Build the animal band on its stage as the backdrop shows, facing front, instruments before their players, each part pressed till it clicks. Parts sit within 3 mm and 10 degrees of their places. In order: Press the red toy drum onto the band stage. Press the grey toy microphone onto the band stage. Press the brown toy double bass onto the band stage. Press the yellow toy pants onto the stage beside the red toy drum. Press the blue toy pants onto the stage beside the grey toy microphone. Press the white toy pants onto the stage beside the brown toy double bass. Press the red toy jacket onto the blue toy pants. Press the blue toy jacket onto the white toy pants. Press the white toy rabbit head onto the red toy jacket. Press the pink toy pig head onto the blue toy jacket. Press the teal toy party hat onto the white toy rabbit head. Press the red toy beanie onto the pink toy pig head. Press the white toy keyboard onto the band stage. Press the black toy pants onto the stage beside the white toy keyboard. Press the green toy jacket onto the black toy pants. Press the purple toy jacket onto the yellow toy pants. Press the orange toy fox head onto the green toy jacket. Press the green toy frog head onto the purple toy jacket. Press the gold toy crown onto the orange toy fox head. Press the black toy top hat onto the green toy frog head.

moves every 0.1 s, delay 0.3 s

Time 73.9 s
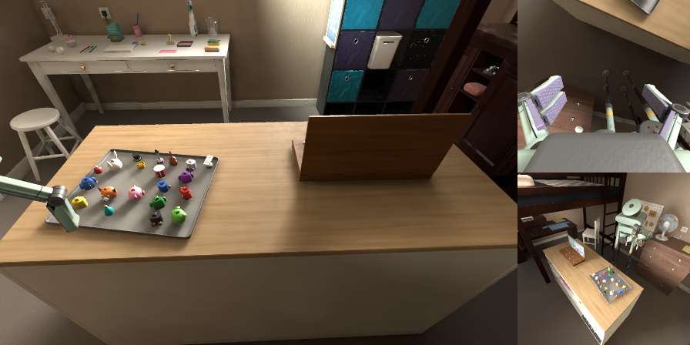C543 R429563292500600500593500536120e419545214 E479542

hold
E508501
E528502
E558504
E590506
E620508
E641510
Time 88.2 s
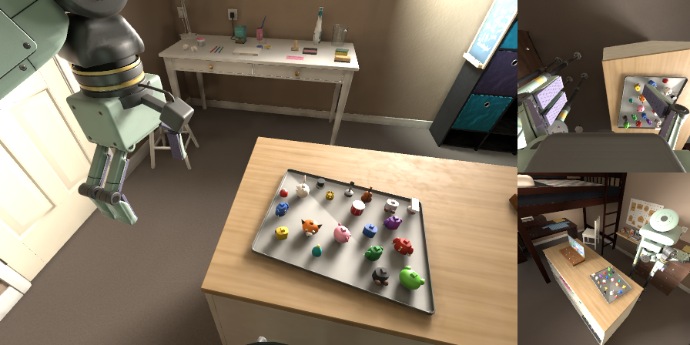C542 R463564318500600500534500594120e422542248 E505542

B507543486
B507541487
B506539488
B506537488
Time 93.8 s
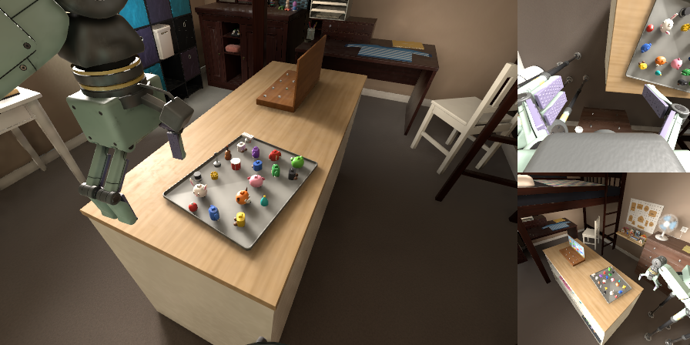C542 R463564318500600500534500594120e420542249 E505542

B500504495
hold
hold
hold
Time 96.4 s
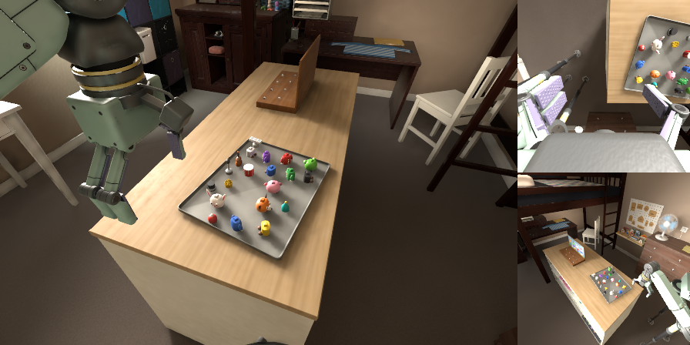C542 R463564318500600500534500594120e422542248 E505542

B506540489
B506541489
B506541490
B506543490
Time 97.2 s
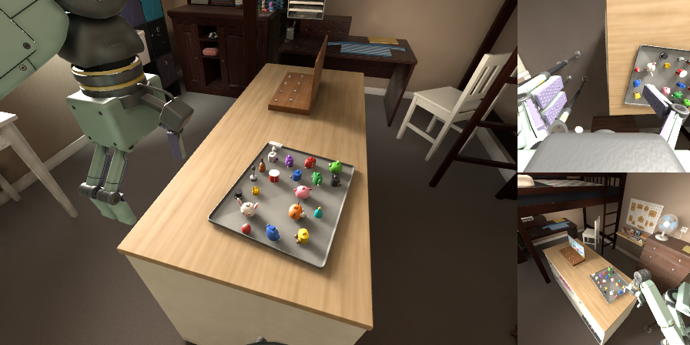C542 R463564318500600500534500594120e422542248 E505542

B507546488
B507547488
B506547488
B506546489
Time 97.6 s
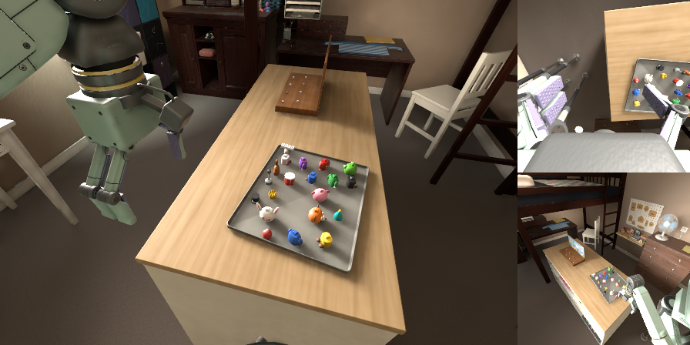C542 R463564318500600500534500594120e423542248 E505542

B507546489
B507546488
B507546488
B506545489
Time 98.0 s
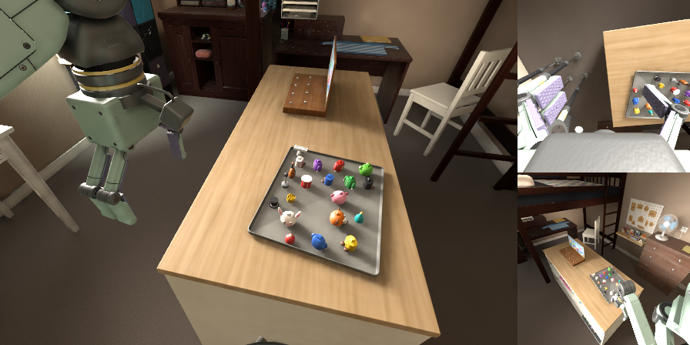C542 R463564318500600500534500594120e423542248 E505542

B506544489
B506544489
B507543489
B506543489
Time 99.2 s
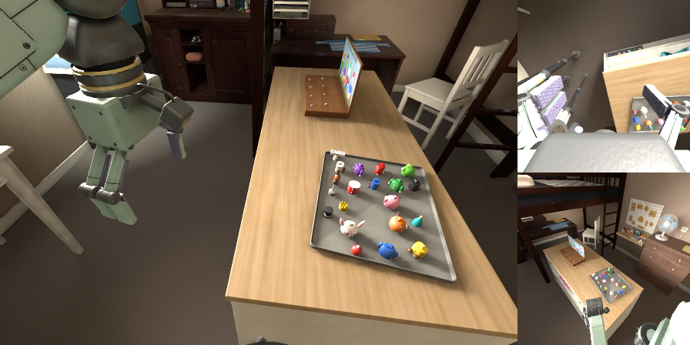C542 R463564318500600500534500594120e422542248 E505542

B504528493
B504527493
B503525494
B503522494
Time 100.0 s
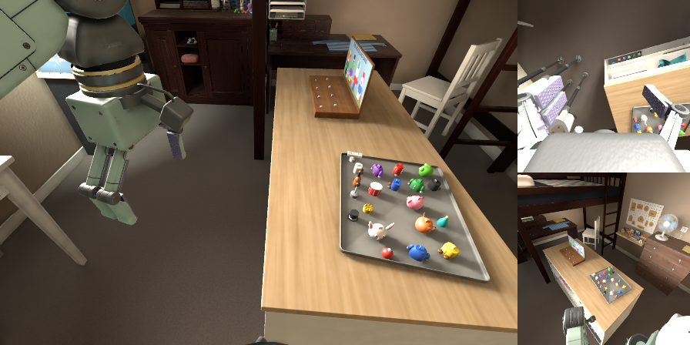C542 R463564318500600500534500594120e421542248 E505542

B501511497
B501508498
B501506499
hold
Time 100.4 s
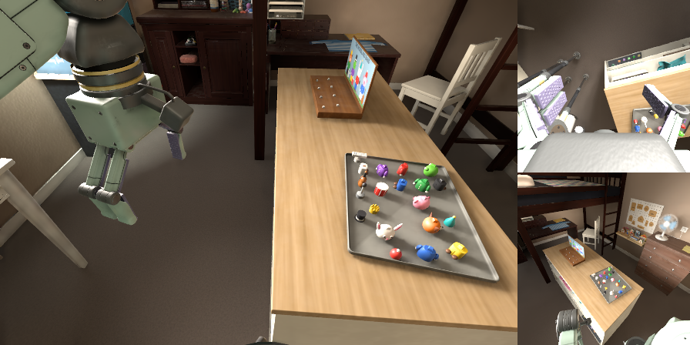C542 R463564318500600500534500594120e421542249 E505542

B500502499
B500503496
B500507490
B501512484
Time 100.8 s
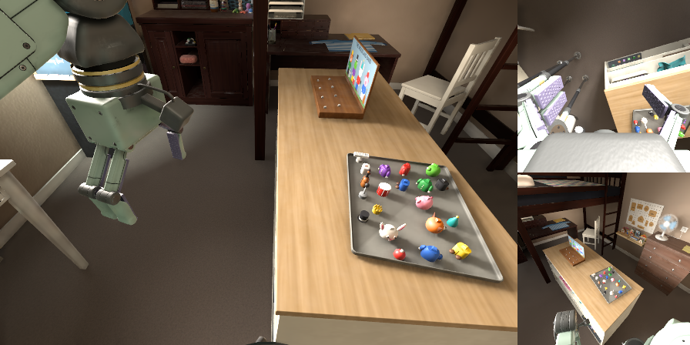C542 R463564318500600500534500594120e420542249 E505542

B501518478
B500522472
B500526467
B501530462
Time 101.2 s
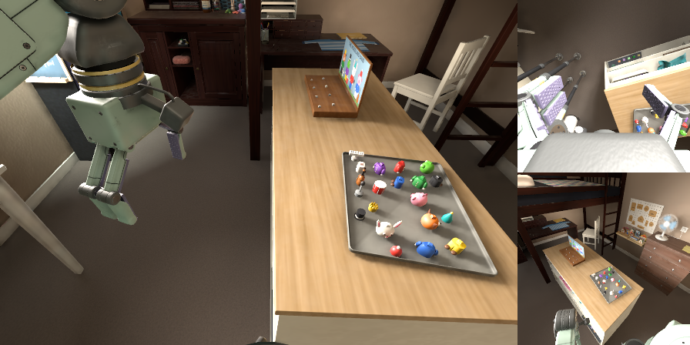C542 R463564318500600500534500594120e421542248 E505542

B502533457
B502536453
B502538450
B502539448
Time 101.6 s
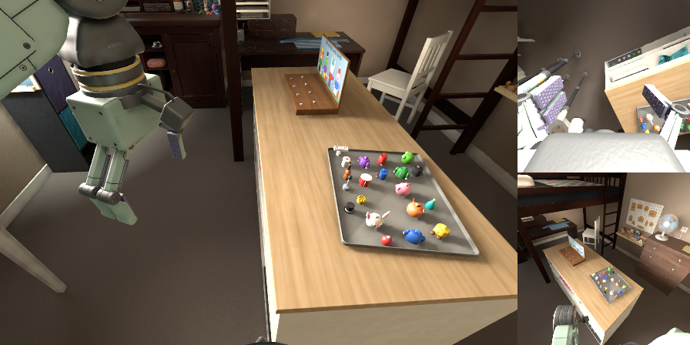C542 R463564318500600500534500594120e421542247 E505542

B502542445
B502543445
B502544442
B502543443
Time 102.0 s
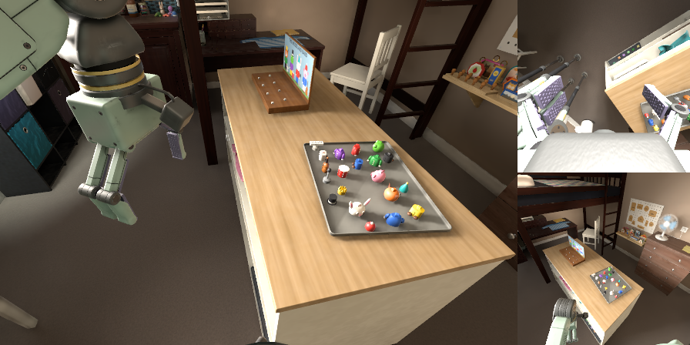C542 R463564318500600500534500594120e421542247 E505542

B502543444
B502543444
B502542446
B502539449
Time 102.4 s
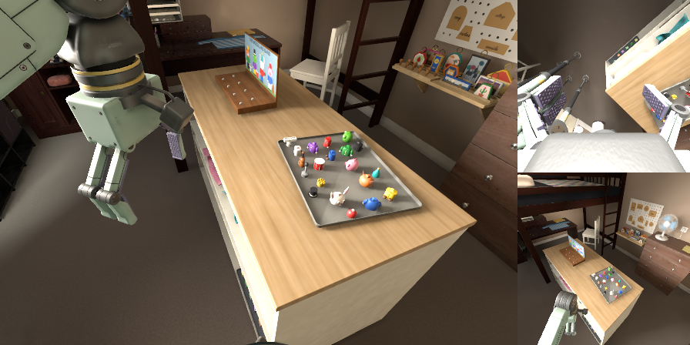C542 R463564318500600500534500594120e421542247 E505542

B502536452
B502532457
B501530461
B501527465
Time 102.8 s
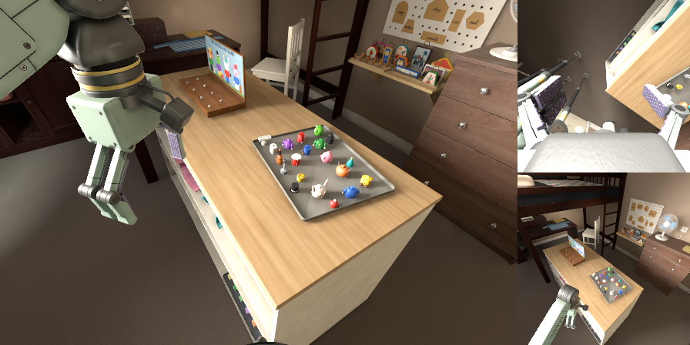C542 R463564318500600500534500594120e421542247 E505542

B500522471
B500518476
B500514483
B500509489
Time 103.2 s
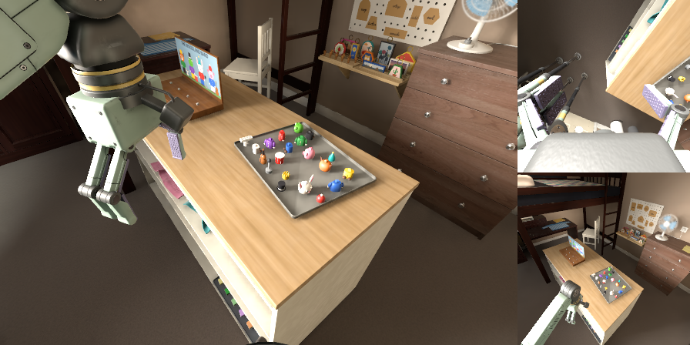C542 R463564318500600500534500594120e421542248 E505542

hold
hold
hold
hold
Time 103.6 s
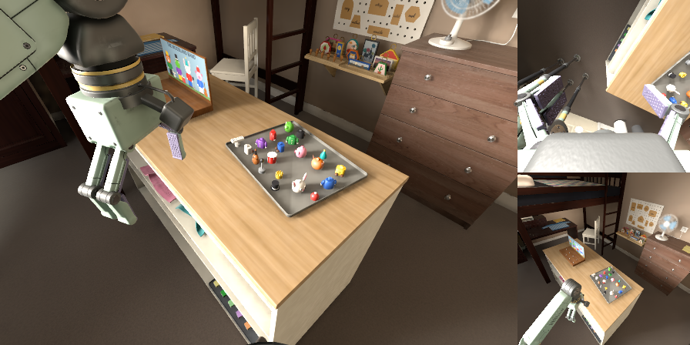C542 R463564318500600500534500594120e421542248 E505542

hold
hold
B501503498
B502505497
B503508496
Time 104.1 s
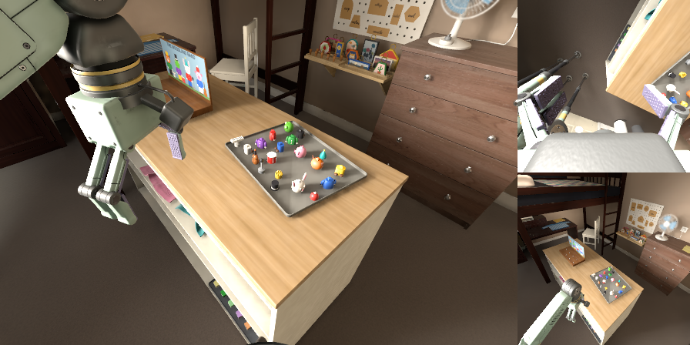C542 R463564318500600500534500594120e420542249 E505542

B504510495
B504512493
B505514492
B506517491
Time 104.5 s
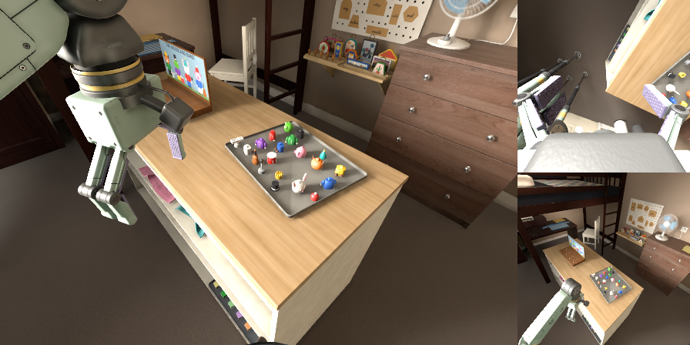C542 R463564318500600500534500594120e420542249 E505542

B507519490
B508520489
B509523488
B510525486
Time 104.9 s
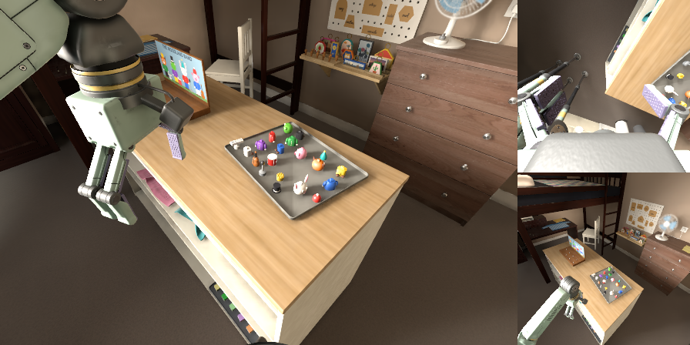C542 R463564318500600500534500594120e420542249 E505542

B510527485
B511529484
B511530484
B512532483
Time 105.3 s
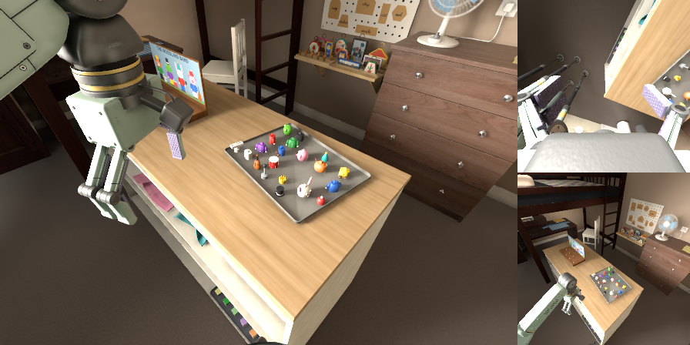C542 R463564318500600500534500594120e420542249 E505542

B513534482
B514535481
B514537480
B515538479
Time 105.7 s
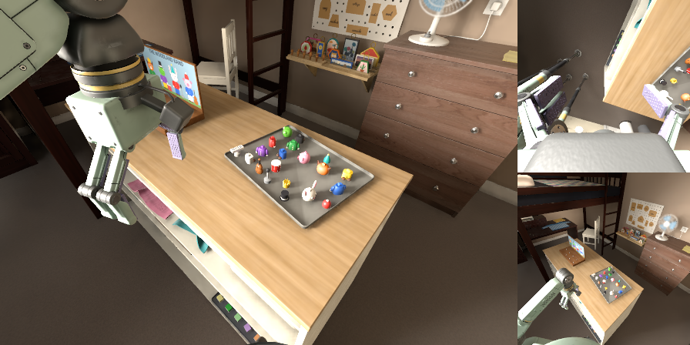C542 R463564318500600500534500594120e420542249 E505542

B515539478
B516541478
B516542477
B517543477
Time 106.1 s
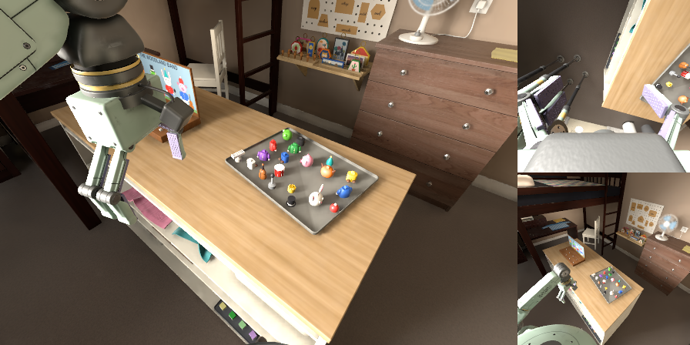C542 R463564318500600500534500594120e420542249 E505542

B517544476
B517544476
B517544475
B518545475
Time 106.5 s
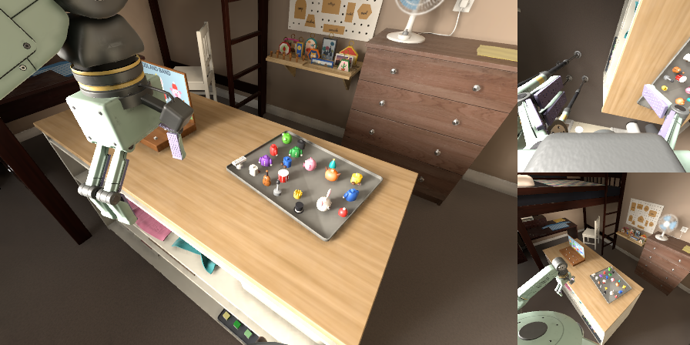C542 R463564318500600500534500594120e420542249 E505542

B518546475
B518546476
B518546475
B518547474
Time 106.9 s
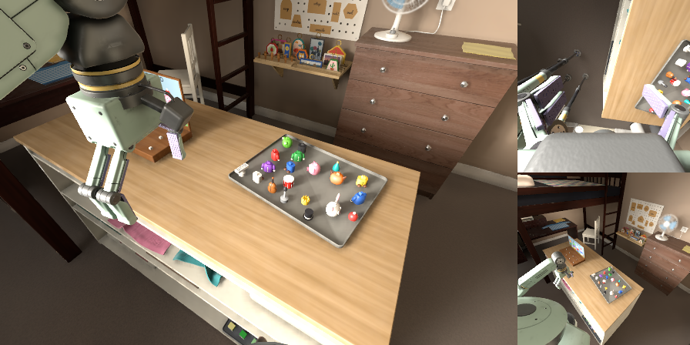C542 R463564318500600500534500594120e420542249 E505542

B518547474
B519547475
B518546475
B518546475
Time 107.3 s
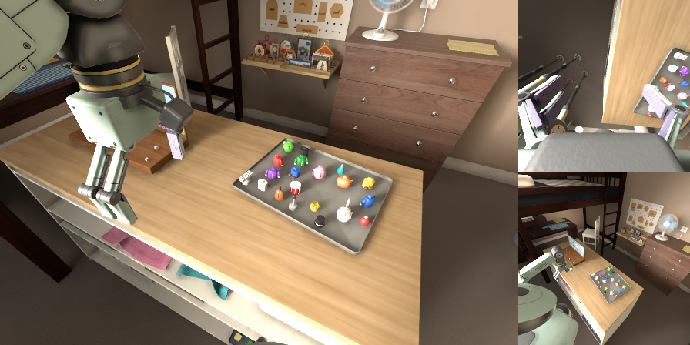C542 R463564318500600500534500594120e420542249 E505542

B517544476
B517544476
B517543476
B517543477
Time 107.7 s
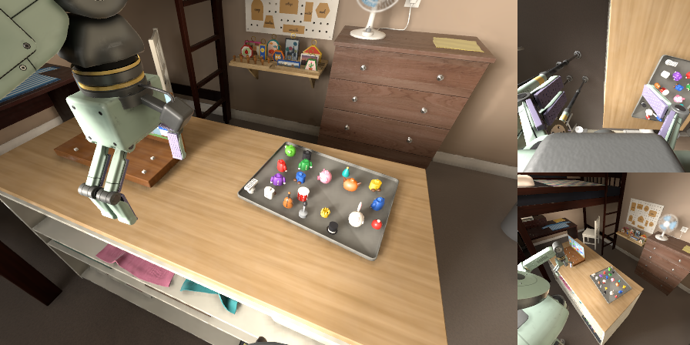C542 R463564318500600500534500594120e421542249 E505542

B517542477
B516541477
B515540478
B515539479
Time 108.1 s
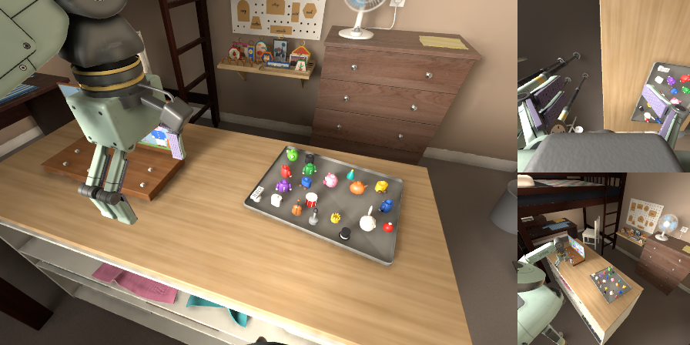C542 R463564318500600500534500594120e420542249 E505542

B515538479
B514537480
B513535481
B512532483
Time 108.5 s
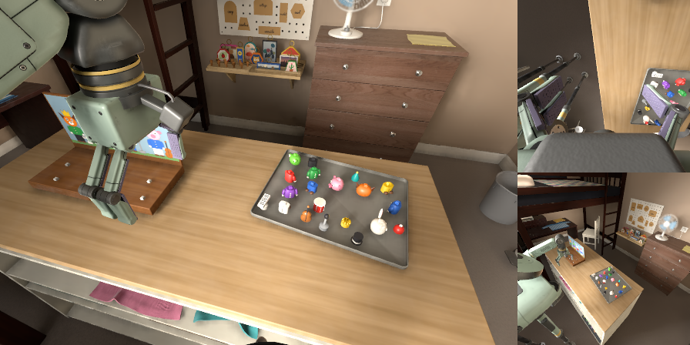C542 R463564318500600500534500594120e420542249 E505542

B512531483
B512530484
B511527485
B510525486
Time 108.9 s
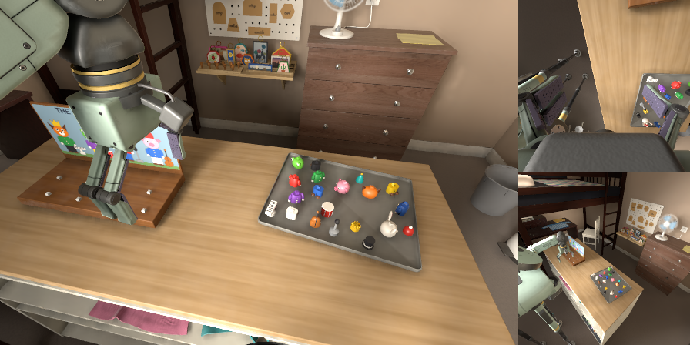C542 R463564318500600500534500594120e420542249 E505542

B509524487
B508522489
B507520489
B506518490
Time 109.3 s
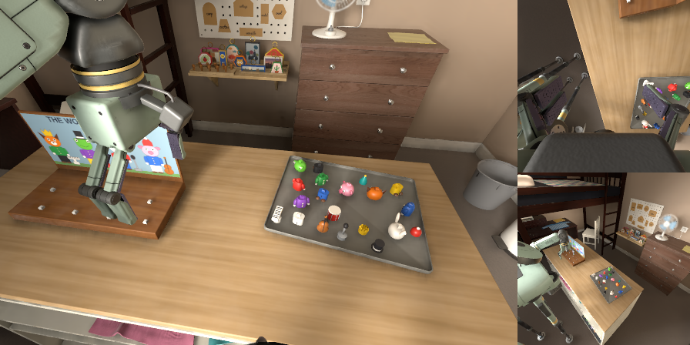C542 R463564318500600500534500594120e420542249 E505542

B506515491
B505513493
B504510495
B503508496
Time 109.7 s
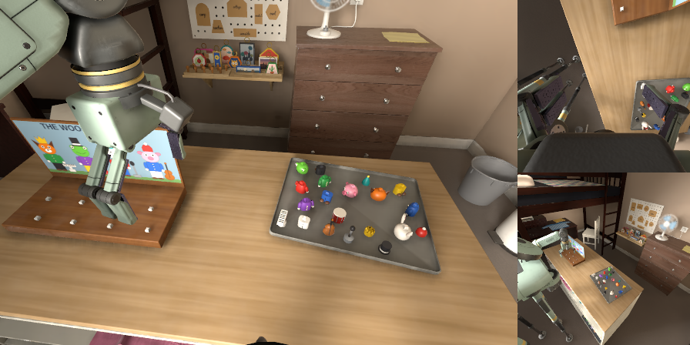C542 R463564318500600500534500594120e420542249 E505542

B502506497
B501504498
hold
hold
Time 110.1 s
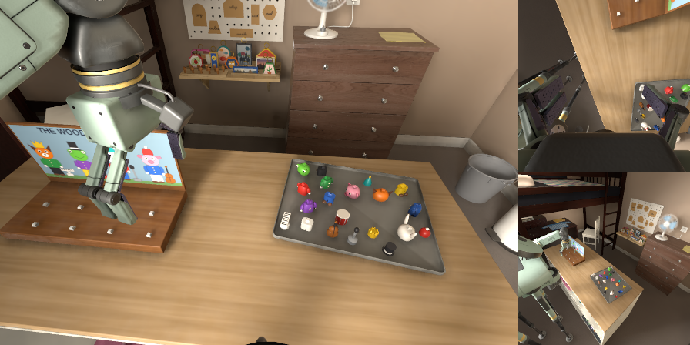C542 R463564318500600500534500594120e420542249 E505542

hold
R506504503
R514510506500500500460
R526516511500500500460
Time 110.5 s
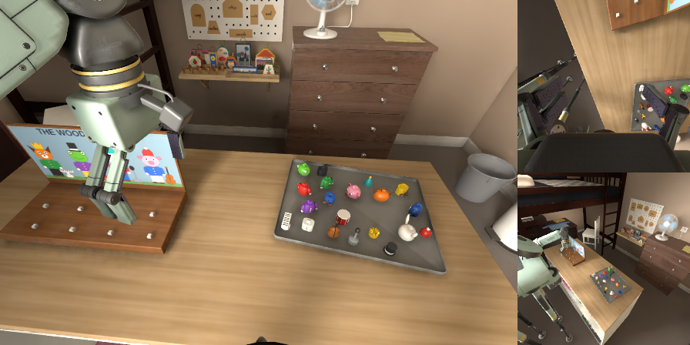C542 R463564318500600500534500594120e420542249 E505542

R537520516500500500460e502499530
R548525521501500500460e503503545
R553528523501500499460e508500549
R556531524500500499460
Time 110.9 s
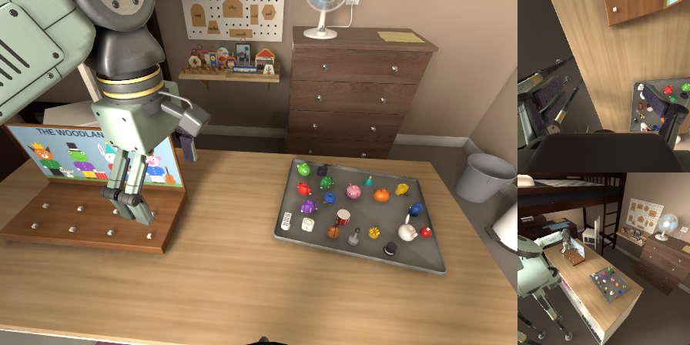C542 R469567320500600500534500594118e421541252 E505542

R555533523500500499460
R556535524501500499463e520508559
R556536524e524513561
R556537525e529521563
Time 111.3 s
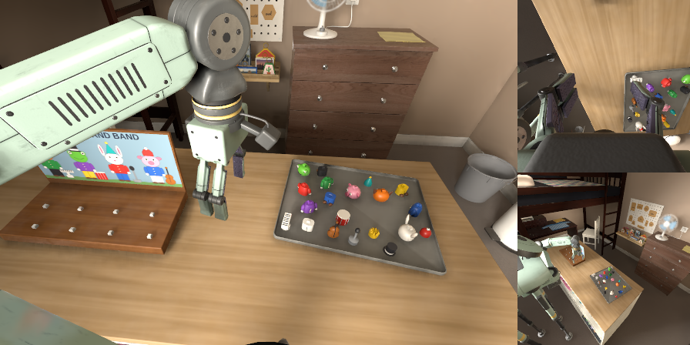C542 R491579330500600500534501594085e425540273 E505542

R556536524e534522560
R557536524
R556534524
R556531524
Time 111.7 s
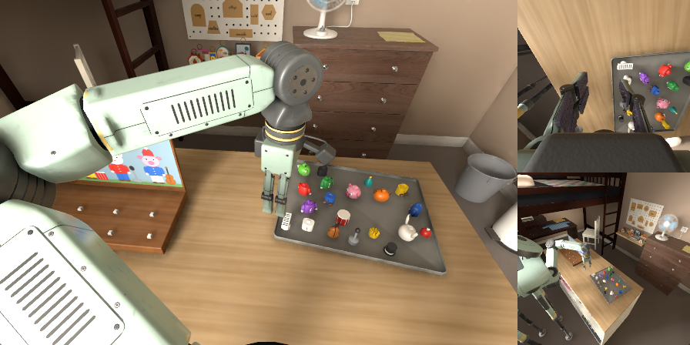C542 R515595340500600500534500594048e435544298 E505542

R554528524
R549524522
R544519520
R532512515
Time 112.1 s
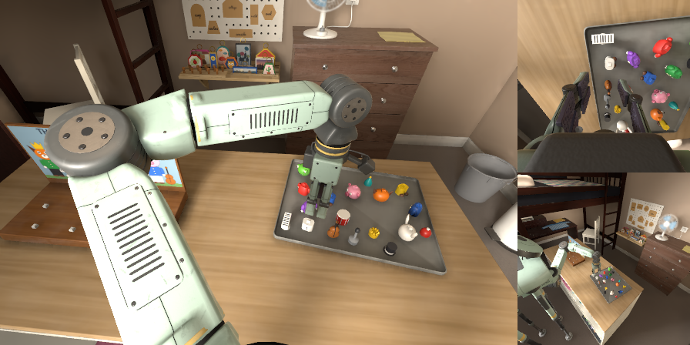C542 R539609350500600500534500594048e454550319 E505542

R519507509
R508503505
R503501502500500500500
hold
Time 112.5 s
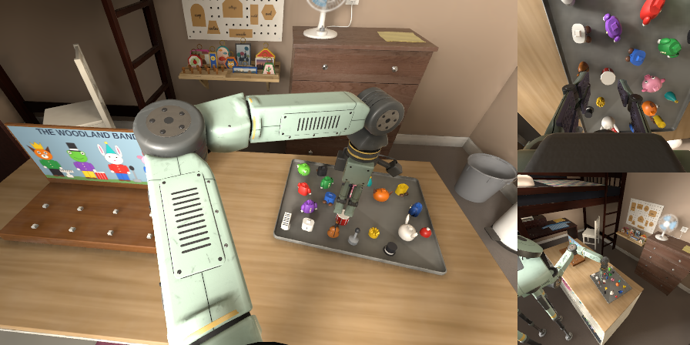C542 R557618357500600500534500594048e471554330 E505542

hold
R499508499
R499518499
R500525499
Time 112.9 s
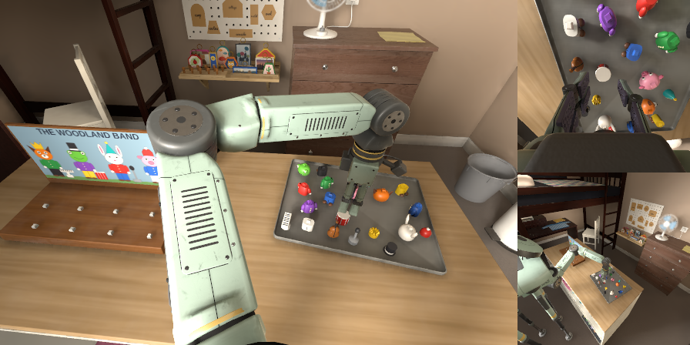C542 R559618359500600500534500594048e474554331 E505542

R500527499
R500522500
R500518500500500500479
R500510500
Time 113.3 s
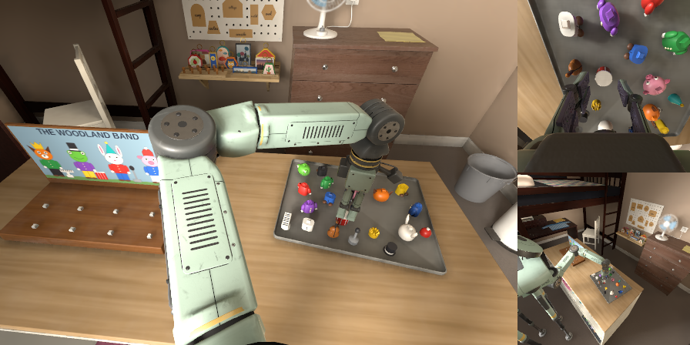C542 R559625358500600500534500594048e473557332 E505542

R500505500
hold
hold
hold
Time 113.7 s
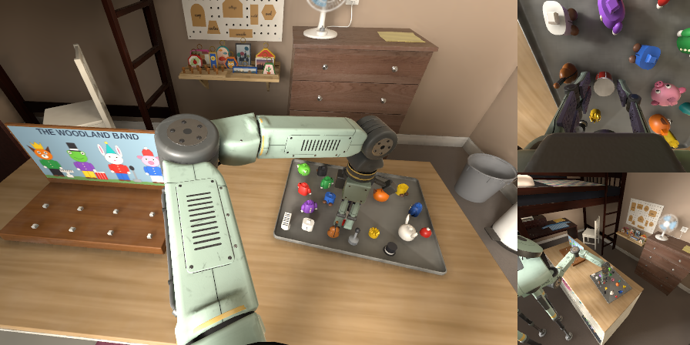C542 R559633358500600500534500594041e473561333 E505542

hold
R500498500
R500496500
R500489500
R500482500
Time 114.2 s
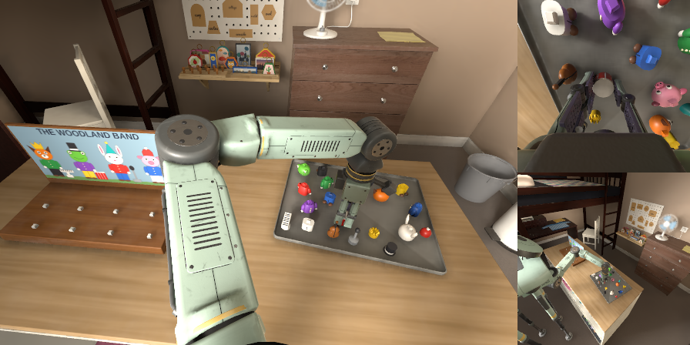C542 R559633358500600500534500594031e473561333 E505542

R499475500
R500471500
R500474500
R500479500
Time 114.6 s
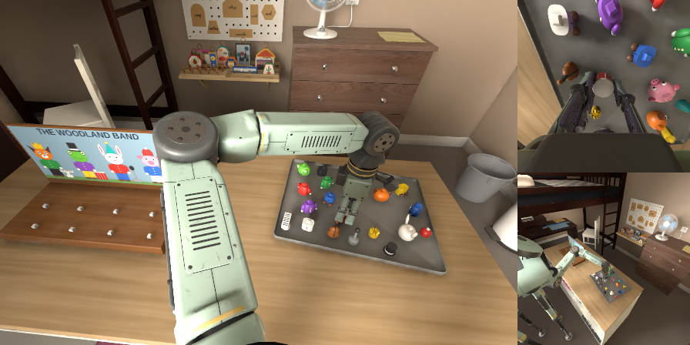C542 R559629358500600500534500594031e473559332 E505542

R500488500
hold
hold
hold
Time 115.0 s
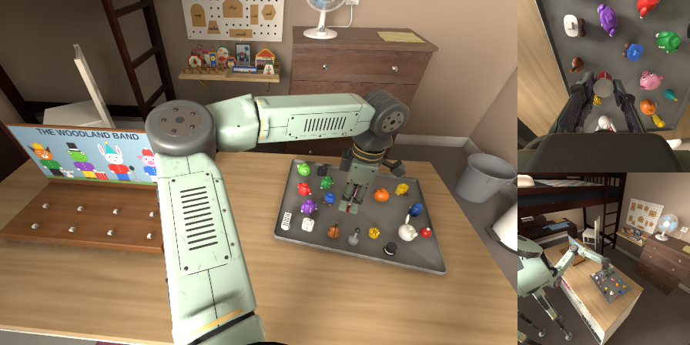C542 R559618358500600500534500594031e473554331 E505542

hold
hold
R500501500
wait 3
R493497499
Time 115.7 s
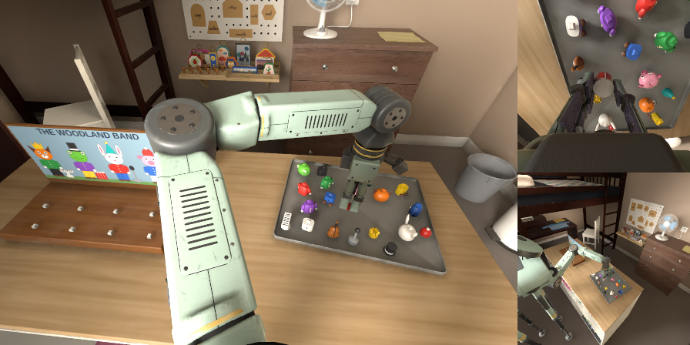C542 R559617358500600500534500594031e473553331 E505542

R483494499501499500500
R468492498501498500500
R454493497500497500500
R441495496499497500500
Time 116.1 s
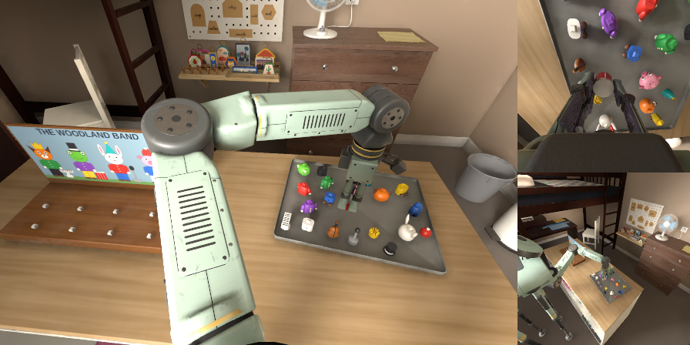C542 R557616358500600500534500594031e472553330 E505542

R435498495499497500500
R433500495499497500500
R431502495499497501500
R432503495500497501500
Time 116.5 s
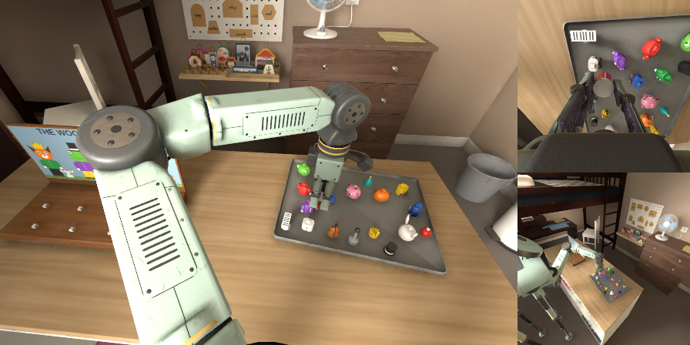C542 R537614357501600501530499595031e456552322 E505542

R433504495500497501500
R433505495499496500500
R432505496499496501500
R432505496500497501500
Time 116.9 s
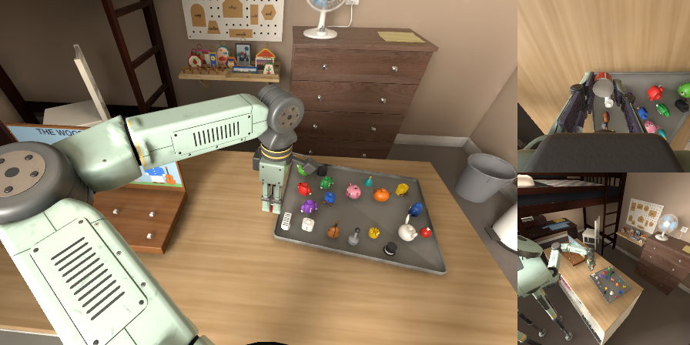C542 R507615355501600501526499597031e435554304 E505542

R433504496500497501500
R432504495500497500500
R434503495500497500500
R432503495500497501500
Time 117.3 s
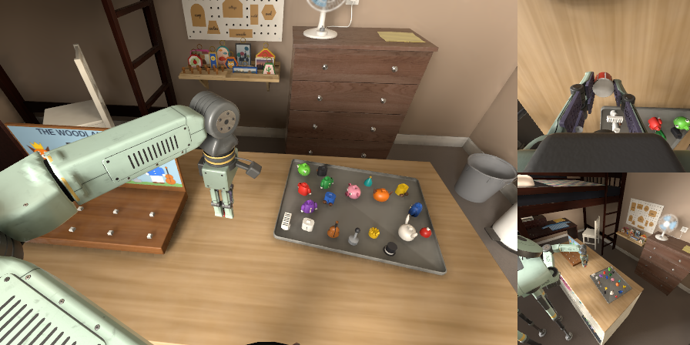C542 R482616353500600500521500598031e422558285 E505542

R433502496500497501500
R431502496500496501500
R431502496500496501500
R434502496500497501500
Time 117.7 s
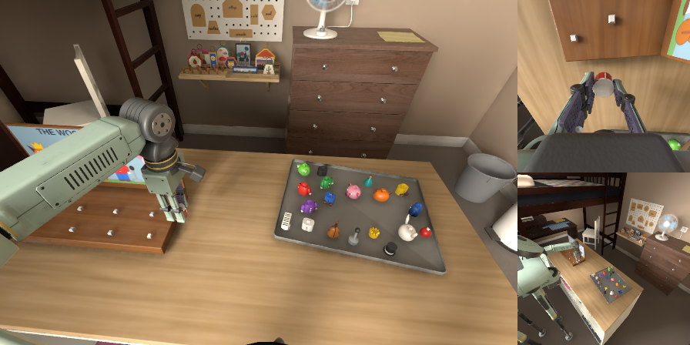C542 R449618351501600500516500599031e416562268 E505542

R432502495500497501500
R432504495500497501500
R434505496500497501500
R439507497500496501500
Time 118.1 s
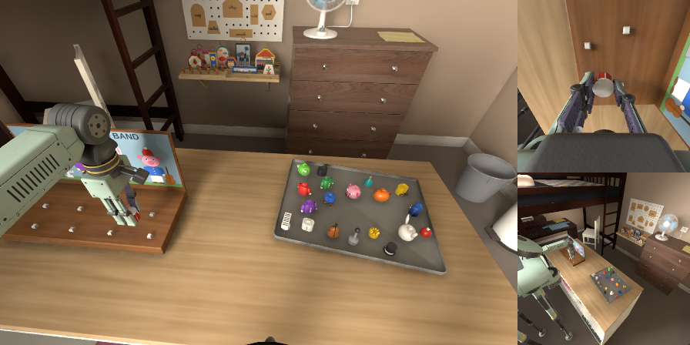C542 R420619349501600500511500599031e414564259 E505542

R449508498
R463508498500498501500
R477507500501498501500
R491504501
